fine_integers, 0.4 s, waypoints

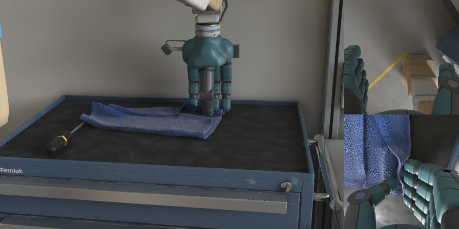R 354 -786 30, 1 -2 -100, 73 -68 2, 12, tips 0 -22 179, 43 16 183, 14 16 183, -14 16 183, -43 16 183. L 652 241 98, 0 0 -100, 0 -100 0, 156, tips 0 97 180, 43 -93 183, 14 -93 183, -14 -93 183, -43 -93 183. Camera -586 -41 407, 79 -53 -32, -56 -82 -3
35353,-78596,2956,28576,12409,-24,1216,0,-2204,17945,4273,1592,18310,1425,1592,18310,-1424,1592,18310,-4273,1592,18310,65241,24110,9788,-31393,1,39,15640,0,9662,18023,4273,-9338,18343,1424,-9338,18343,-1424,-9338,18343,-4273,-9338,18343

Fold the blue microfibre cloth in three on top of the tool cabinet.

35116,-78494,3014,28551,12383,52,124,0,-1711,18076,4273,874,18349,1424,874,18349,-1424,874,18349,-4273,874,18349,65283,24074,9762,-31404,-2,18,15640,0,9662,18023,4273,-9339,18343,1424,-9339,18343,-1424,-9339,18343,-4273,-9339,18343
